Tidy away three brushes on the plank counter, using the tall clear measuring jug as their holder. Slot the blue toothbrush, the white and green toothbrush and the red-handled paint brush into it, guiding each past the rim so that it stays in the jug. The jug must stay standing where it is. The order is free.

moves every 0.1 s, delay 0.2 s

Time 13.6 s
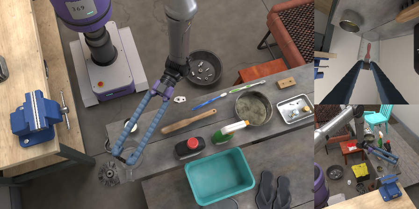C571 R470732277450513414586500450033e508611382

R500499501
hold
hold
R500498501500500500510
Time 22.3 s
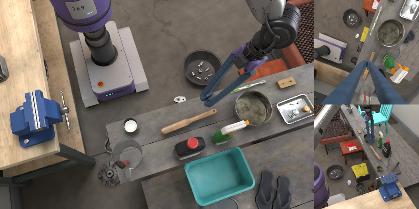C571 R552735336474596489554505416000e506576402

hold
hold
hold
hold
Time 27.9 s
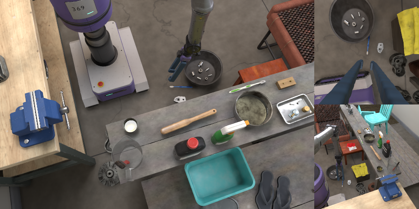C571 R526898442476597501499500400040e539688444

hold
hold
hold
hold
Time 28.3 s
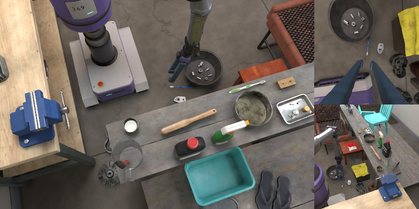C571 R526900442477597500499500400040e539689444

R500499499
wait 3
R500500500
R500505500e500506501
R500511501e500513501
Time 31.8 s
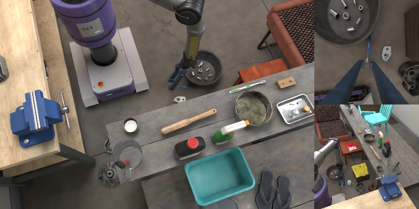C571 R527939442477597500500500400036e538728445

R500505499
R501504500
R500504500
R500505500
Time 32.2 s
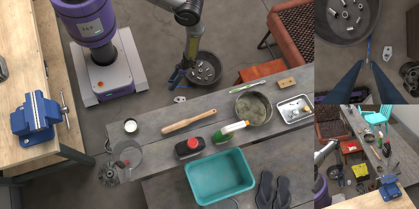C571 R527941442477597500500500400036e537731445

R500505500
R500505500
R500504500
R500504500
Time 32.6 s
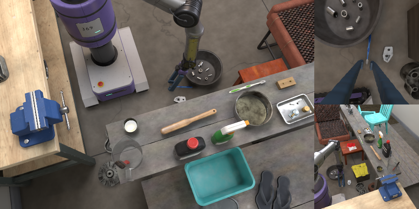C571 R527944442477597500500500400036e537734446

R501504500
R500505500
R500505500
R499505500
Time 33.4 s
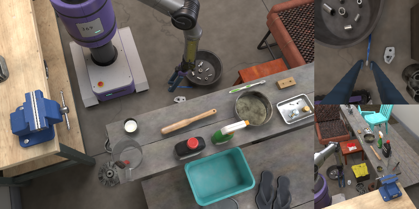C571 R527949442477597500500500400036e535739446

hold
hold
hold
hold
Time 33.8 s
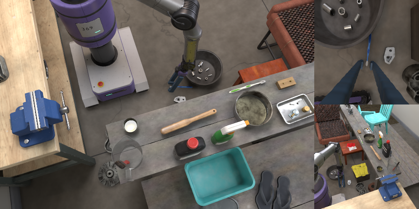C571 R527949442478597500500500400036e534740446

hold
R500499500500500500464
hold
hold
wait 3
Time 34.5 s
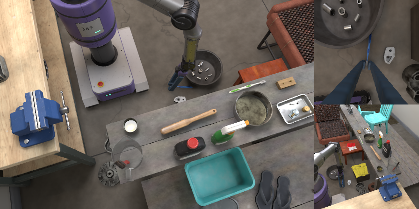C571 R527949442478597500500500400012e535739446

R498497499
R496490498
R492483495
R488479492500499502500
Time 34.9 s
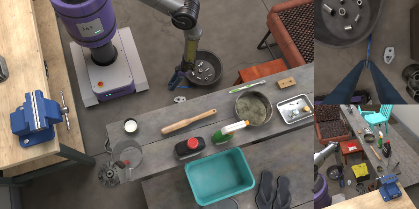C571 R527948442478598500500500400010e535738446

R489471489500499503500
R492479493
hold
hold
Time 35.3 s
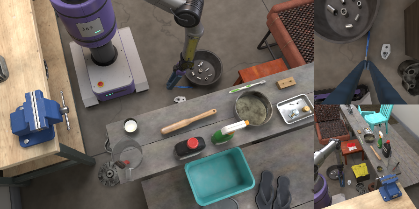C571 R523939439478597500501500400000e538728442

hold
R502500501502501496526
R504501503504501493500
R506501502503501491500
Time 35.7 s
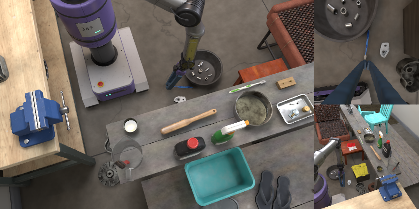C571 R523937438476597500501500400000e538727441

R508502500500501489500
R509503500497501487500
R510504501496500486500
R510504502497500485500
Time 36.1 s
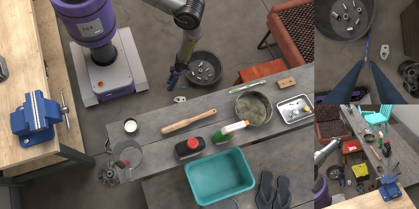C571 R525938439489599503499503400026e537725436

R511504503499500484500
R511503503501500484500
R511503503501500484500
R511504503501500485500
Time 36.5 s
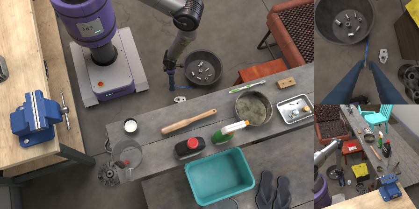C571 R530941440511599499499499400026e536729436

R509503503500500487500
R508502502500500489500
R504501501500500493500
R502500501500500496500
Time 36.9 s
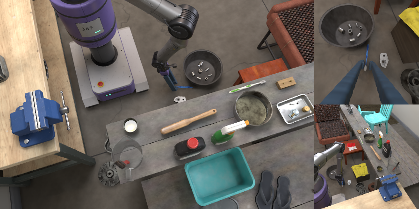C571 R535942441531595500499500400026e531738431

hold
hold
hold
R501499500
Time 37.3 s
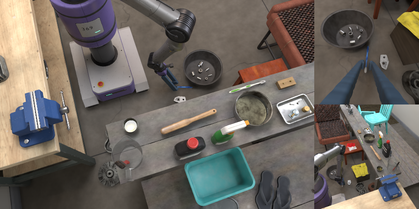C571 R536943441537593500499500400026e529742430

R503501501
R504502502
R504502502
R504502501
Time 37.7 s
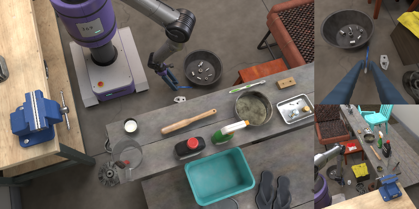C571 R537944442537593500499500400026e529742431

R502503501
R500504500
R500504500
R500504500
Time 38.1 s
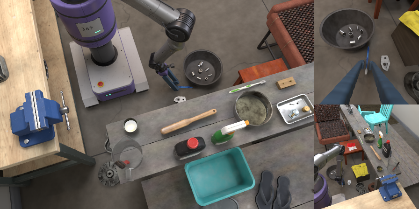C571 R538945442537593500499500400026e529744432

R500505500
R500505500
R499505500
R500504500
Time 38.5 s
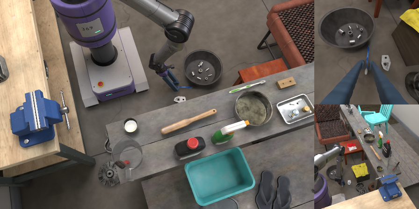C571 R538948442537593500499500400026e528746432

hold
R500499500500500500490
R500499500500500500490
R500499500500500500490
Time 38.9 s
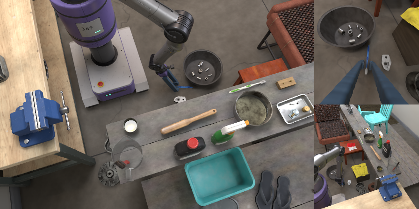C571 R538949442537593500499500400026e527747433

R500499500500500500492
hold
R500499500500500500497
hold
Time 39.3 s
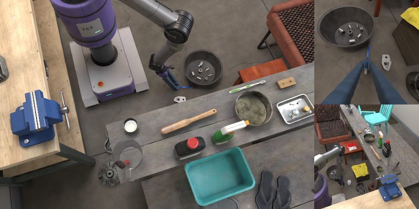C571 R537949442537593500499500400007e527747433

hold
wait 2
R500495499
R500490499
R499486497
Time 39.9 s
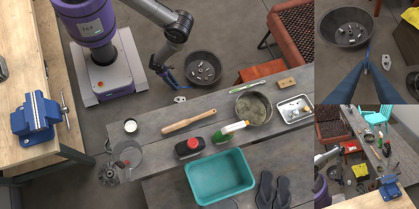C571 R537949442537593500499500400006e527747432

R496483494
R496478491500500501500
R495473489500500502500
R493468487500500505500
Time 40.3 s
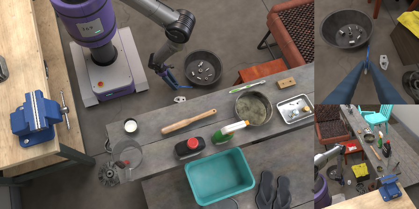C571 R536943440537593500499500400006e528742430

R493464486500500508500
R493460487500500511500
R493456488500500514500
R494454490499500515500
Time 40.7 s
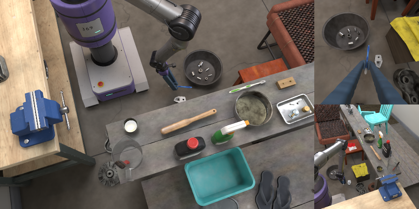C571 R533928434529596500499500400006e532727423

R495454491499500516500
R495453493500500517500
R496454493502500517500
R498461496503500514500
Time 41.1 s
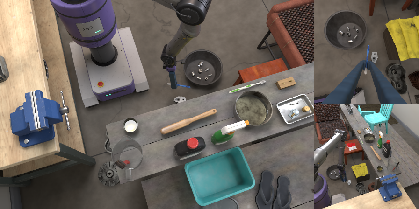C571 R531909430509600499499499400006e538701424

R499469498504500511500
R499474499504500510500
R498471497503500510500
R497463496502499512500
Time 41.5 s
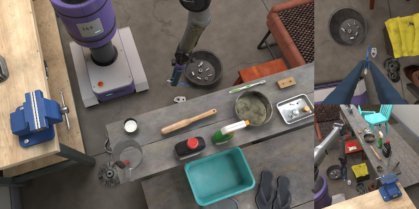C571 R530894428491600503499503400006e539682425

R497455495500499515500
R497452495496500515500
R497453495494500514500
R497456494496499512500
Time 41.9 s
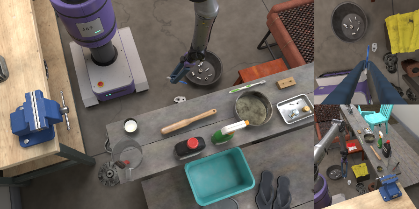C571 R528877426473596505499505400006e539670426

R497462495498499511500
R497470496499500508500
R498479498500500506500
R500488499
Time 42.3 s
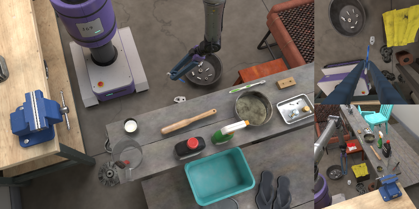C571 R527859424458591500499500400006e540661434

R500494500
hold
hold
hold
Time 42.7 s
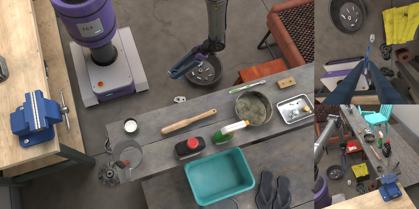C571 R527855424455589500499500400006e540659434

hold
R499485498499498501500
R498470495498496501500
R496457489498494501500
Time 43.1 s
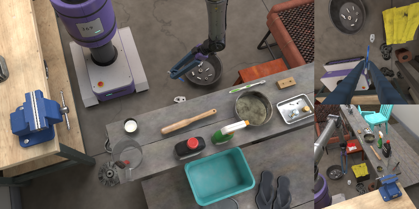C571 R526854423454589500500500400006e540659434

R494451482497492502500
R492449477496491503500
R491450475496491503500
R490451473496490503500
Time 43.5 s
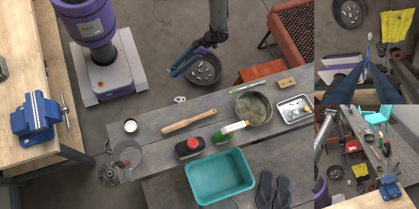C571 R525836417454588492510496401006e537644437

R490452473496490504500
R490452473496490504500
R490453471495490503500
R489453471495490503500
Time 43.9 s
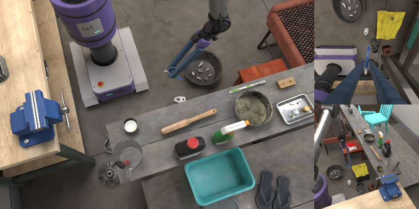C571 R520815406454587481524492403006e530626438

R489453472496490504500
R489453471496490504500
R490453470495490503500
R489454470495490503500
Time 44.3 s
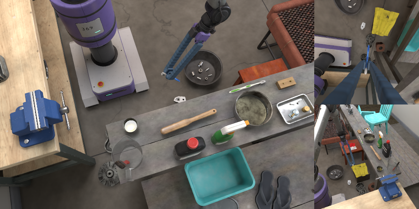C571 R516795393455584470539488409006e521609439

R488454470496490504500
R489454470496490504500
R489454469496491504500
R488455469496491504500
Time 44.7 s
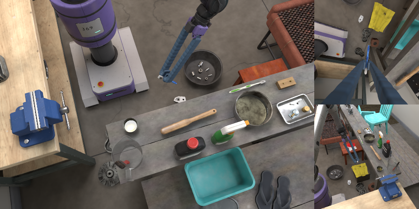C571 R511775379458581459553485417006e510594439

R488456468496490504500
R488456468495490504500
R488456468495490504500
R488457467496490504500
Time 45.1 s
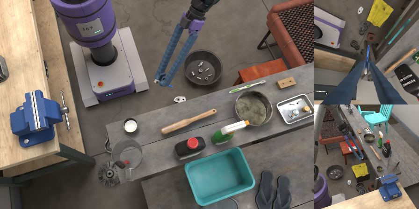C571 R506756365462578450565484426006e498582439

R487457466496490504500
R487458465495490504500
R486459465495491505500
R486460464495491505500
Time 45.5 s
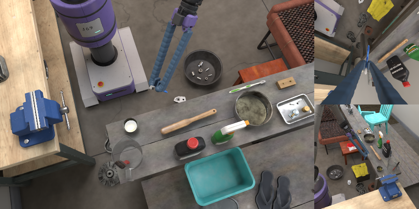C571 R500737350467573441576484438006e484571439

R486462462495490505500
R485463461495490505500
R485464460495490505500
R485466459495490505500
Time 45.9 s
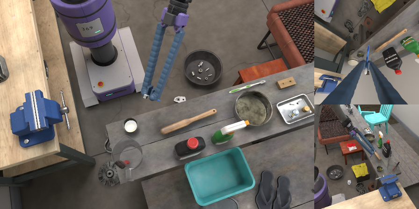C571 R494721334472568432586486450006e470563438

R484468458495490505500
R483471456494490505500
R482475455494490506500
R482478453494490506500
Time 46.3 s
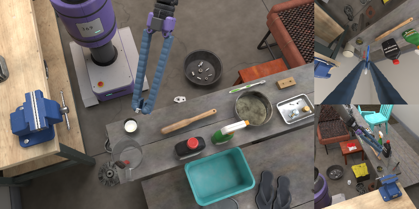C571 R487707315478563425593490464006e458557436

R482482452494490505500
R482487454494491505500
R484492458494492505500
R488496466494493504500
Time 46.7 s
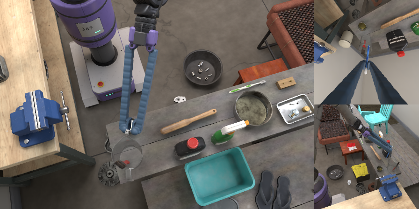C571 R479698294485556419598496479006e449556431

R491498475495495502500
R495499485497497501500
R497500492498499501500
hold
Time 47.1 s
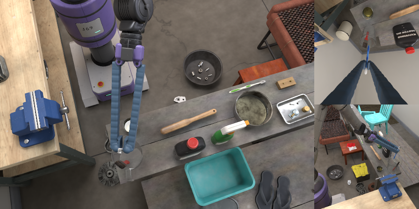C571 R474697281490550414599500488006e445557424

hold
hold
hold
R500509500500502500500
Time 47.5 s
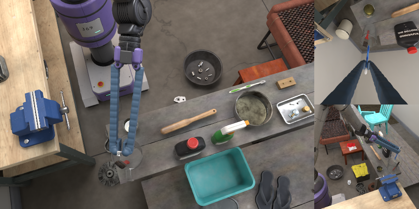C571 R474697279490549413599500489006e446558422

R499521499500505500500
R500533498500506500500
R499540499500506500500
R499543499499504500500
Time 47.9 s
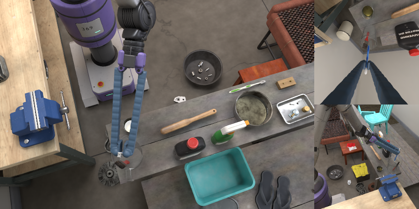C571 R474704279486549414599500484006e450561419

R500543499499502500500
R500539500500501500500
R500533501
R499525501
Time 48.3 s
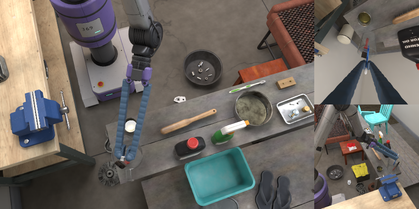C571 R473723278481549415598500479006e462573406

R499519500
R500512500
R500508500
R500502501
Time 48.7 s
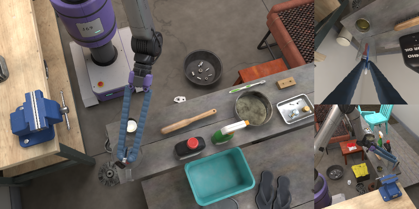C571 R473734278481549415598500478006e468581399

hold
hold
hold
R500498501500500500513
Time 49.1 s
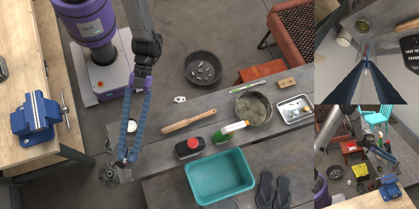C571 R473736278481549415598500479006e469583398

R500498501
hold
hold
hold
hold
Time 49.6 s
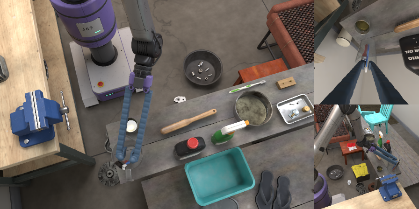C571 R474736278481549415598500479019e469583398

hold
hold
R503487506501501499500
R508474512502502498500
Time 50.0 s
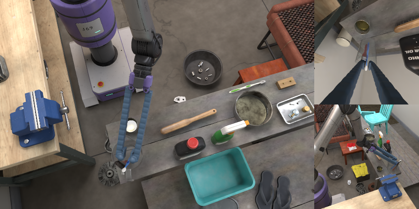C571 R474736278481549415598500479019e469583398

R517467520503504497500
R527469525505506496503
R535475529506507495500
R539480531505507494500
